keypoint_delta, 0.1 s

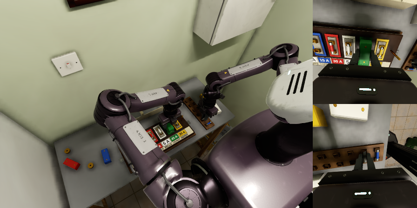R 308 856 496, 7 99 -12, 51 -13 -85, 12. L 79 808 422, 0 100 0, 86 0 52, 31. Base. Camera 1734, 1 82 57, 100 -2 0

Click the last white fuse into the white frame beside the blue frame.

R500500500505498490493501510 L500502500493499495509499504 B500500500
